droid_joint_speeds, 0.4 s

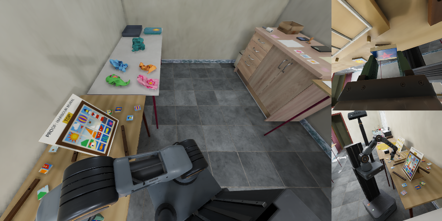R joints -83 50 89 20 63 30, 58 451 73, -34 -29 -89, 64 -77 1, 48. Torso joints 584. Base. Camera 5 131 753, 53 -29 -80, -48 -88 0

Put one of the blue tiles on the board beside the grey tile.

[-0.13, 0.71, -1.36, -0.39, 0.78, -0.41, 0.54, 0.000, 0.000, 0.000, 0.000]
